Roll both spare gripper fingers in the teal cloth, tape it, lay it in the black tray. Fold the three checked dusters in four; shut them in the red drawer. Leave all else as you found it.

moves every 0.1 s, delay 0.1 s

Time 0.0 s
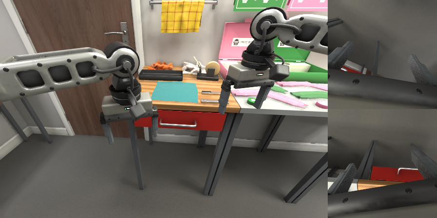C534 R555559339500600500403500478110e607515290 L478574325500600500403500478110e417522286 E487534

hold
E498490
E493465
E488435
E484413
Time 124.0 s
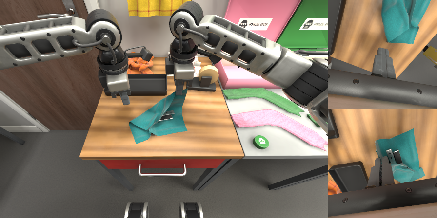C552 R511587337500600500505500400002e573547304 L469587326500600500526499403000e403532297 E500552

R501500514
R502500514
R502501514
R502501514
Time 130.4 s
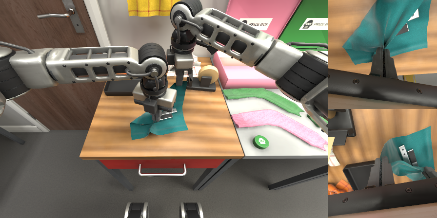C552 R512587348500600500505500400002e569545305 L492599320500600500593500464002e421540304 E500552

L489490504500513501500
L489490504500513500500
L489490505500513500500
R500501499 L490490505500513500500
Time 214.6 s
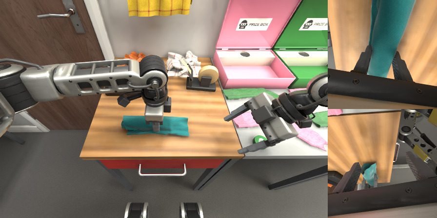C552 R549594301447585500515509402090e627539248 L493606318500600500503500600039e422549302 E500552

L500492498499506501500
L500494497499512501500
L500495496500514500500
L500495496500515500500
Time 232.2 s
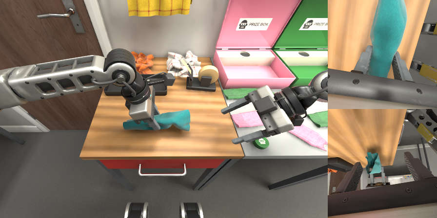C552 R544588305428569499509509401084e627540248 L494597314534594500500500400039e407549296 E500552

R494493505499501509500 L502486501500500486500
R494493506498501509500 L502486501500500485500
R494493506498501510500 L501485502500500485500
R494494506499501510500 L501485502500500485500
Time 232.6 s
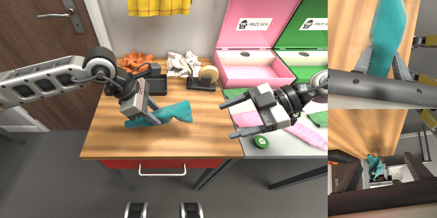C552 R541585308418557499506507400084e626543249 L495590315556583500500500400039e397551288 E500552

R495494506499501509500 L501485502500500486500
R494494505499501509500 L502485501500500486500
R492494505499501509500 L502486501500500485500
R489494506498501509500 L502487501500500484500
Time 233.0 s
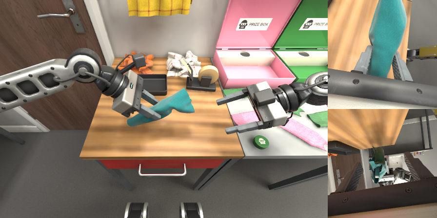C552 R539583310412547500504507400084e625545250 L495584316570571500500500400039e393552284 E500552

R486494506498500510500 L503488502500500484500
R485495505499500510500 L503488502500500484500
R484496505499501510500 L504488502500500484500
R484496506498501510500 L503489502500500484500
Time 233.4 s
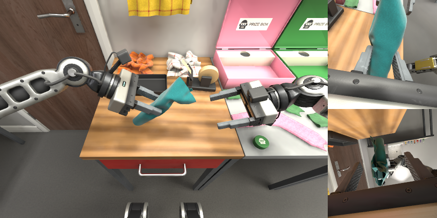C552 R533580313406533499503505400084e623551252 L497579316585552500500500400039e390556277 E500552

R484496506498500510500 L503489502500500484500
R483495505499500510500 L503488501500500483500
R484495505499501510500e491514507 L503488501500500483500
R484495506498501510500e491513507 L502488501500500484500
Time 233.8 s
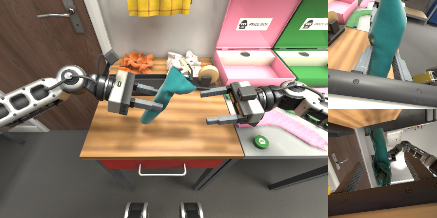C552 R526578315402519499502503400084e619558255 L498574317595530500500500400039e390562272 E500552

R484496506498501510500 L502488502500500484500
R484496506499500510500 L502489502500500484500
R486496505499500509500 L502489501500500485500
R491497503499500506500 L501493500500499490500
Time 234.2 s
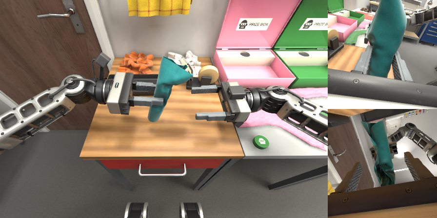C552 R519577318400504499501501400084e614564258 L499569318600507500500500400039e393571267 E500552

R497499501
hold
hold
hold
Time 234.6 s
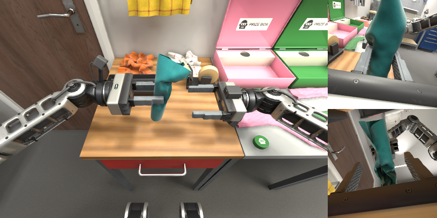C552 R518576318400500499501500400084e612567259 L499568318600500501501500400039e394574265 E500552

hold
hold
hold
R488500500
R476500500500501500500
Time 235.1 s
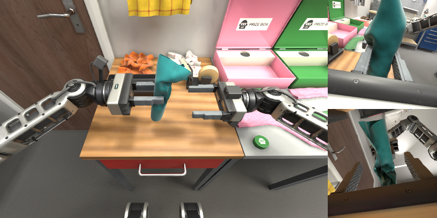C552 R517576318400500499501500400084e612567259 L499568318600501501501500400039e394574265 E500552

R472500500
R475500500
R479501499
R482500500
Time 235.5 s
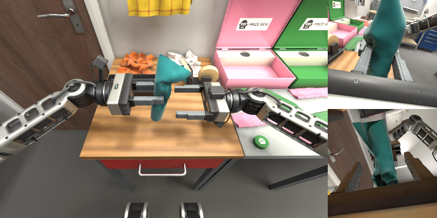C552 R505576318400500500500500400084e607571264 L499568318600501501501500400039e394574265 E500552

R485500500
R487500499
R488500500
R489500500
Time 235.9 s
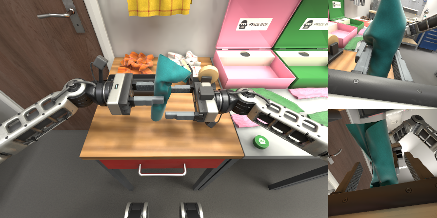C552 R499576318400500500500500400084e605572266 L499568318600501501501500400039e394574265 E500552

R493500500
R497500500
hold
hold
R500500500500500500460
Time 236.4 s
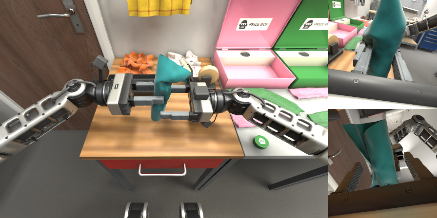C552 R497576318400500500500500400084e603573268 L499568318600501501501500400039e394574265 E500552

R500500500500500500460
R500500500500500500460
R501500500500500500460
R501500500500500500490
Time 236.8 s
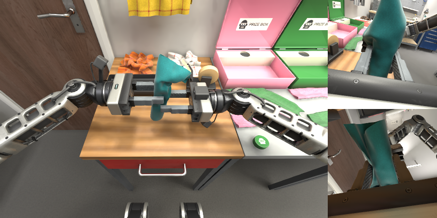C552 R497576318400500500500500400043e603573268 L499568318600501501501500400039e394574265 E500552

R499500496500499500490
R499500497500499500490
R499499496500498501490
R499500496501498500490
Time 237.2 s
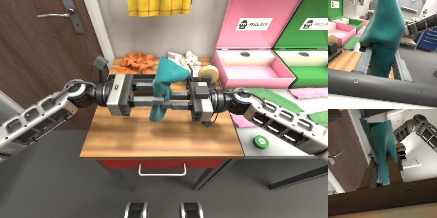C552 R497576319400501501499499400022e603573267 L499568317600501500500499400038e394574265 E500552

R499500496501499500490
hold
L500499504
hold
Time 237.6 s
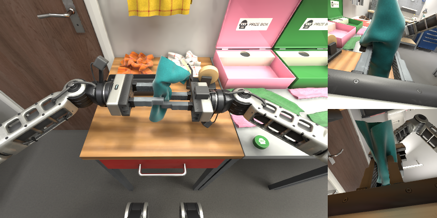C552 R497576319400500502498500400021e603573267 L499568317600501500500499400038e394574265 E500552

R498500496
R498500496
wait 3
R500500500500500500500
hold
hold
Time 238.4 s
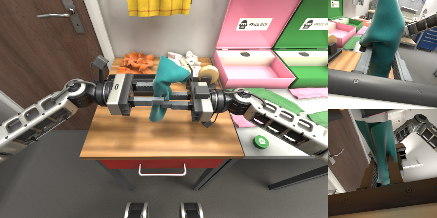C552 R497576319400500503497499400021e603573267 L499568317600501500500499400038e394574265 E500552

hold
R500500500500500500500
hold
L500500501500500500500
hold
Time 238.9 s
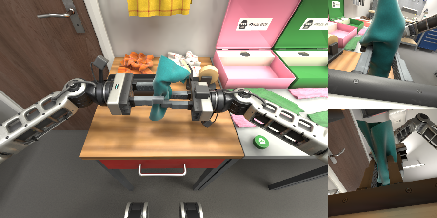C552 R497576320400500504496499400021e604573267 L499568318600501500500500400038e395574265 E500552

hold
R500500500500500500500
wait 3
R500500500500500500540
R500500500500500500540
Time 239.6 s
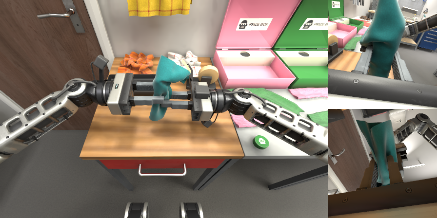C552 R497576320400500504496499400022e604573267 L499568318600501500500500400038e395574265 E500552

R500500500500500500531
hold
hold
hold
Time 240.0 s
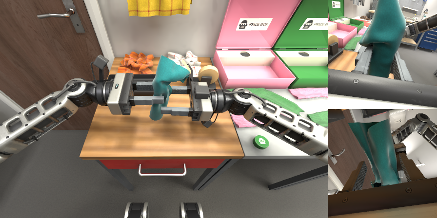C552 R497576320400500504496499400066e604573267 L499568318600501500500500400038e395574265 E500552

hold
hold
R496499495501497500500
R492498491502495500500
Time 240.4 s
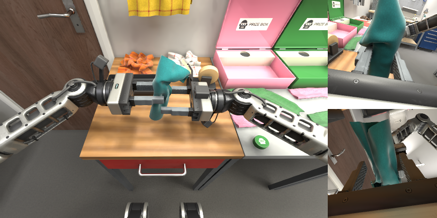C552 R497576319400500503497499400066e604573267 L499568318600501500500500400038e395574265 E500552

R491498492502495500500
R492498495501497501500
R493499497500498501500
R494499497500498500500
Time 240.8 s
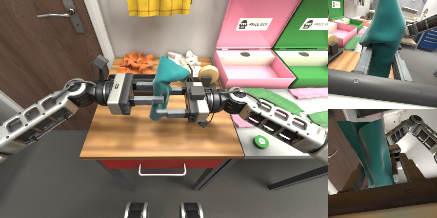C552 R493576316400500497503501400066e602573269 L499568318600501500500500400038e395574265 E500552

R496499499
hold
hold
hold
R500500499500500500495
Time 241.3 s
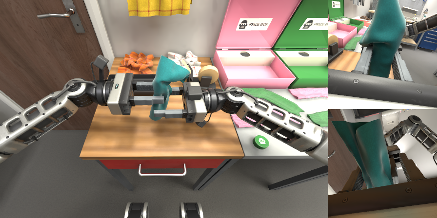C552 R492575316400500496504501400066e601573270 L499568318600501500500500400038e395574265 E500552

hold
R500500500500500500495
hold
R500500500500500500495
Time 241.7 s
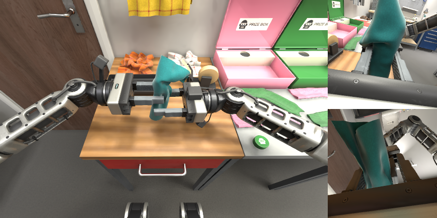C552 R492575316400500496504501400056e601573270 L499568318600501500500500400038e395574265 E500552

hold
R500500499500500500495
hold
R500500499500500500495 L499499502
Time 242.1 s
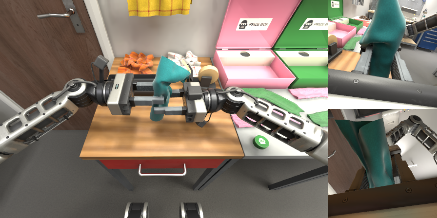C552 R492575316400500496504501400047e601573270 L499568318600501500500499400038e395574265 E500552

hold
R500500498500499500495
hold
R499499497500499500495
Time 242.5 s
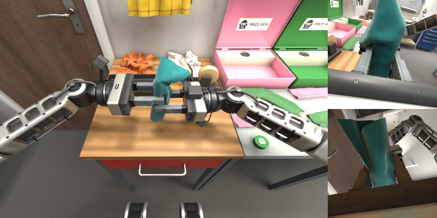C552 R492575317400500497503501400040e601573270 L499568317600501499499499400038e395574266 E500552

hold
hold
R499500496
R499500496501499500495
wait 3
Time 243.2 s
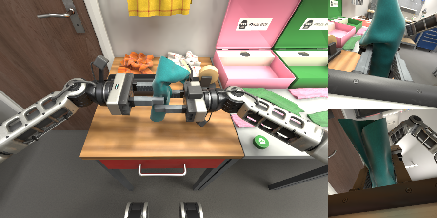C552 R492575317400500497503501400039e601573270 L499568317600501499499499400038e395574266 E500552

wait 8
R499500498500499501492
R499500500
R499500501
R499499502
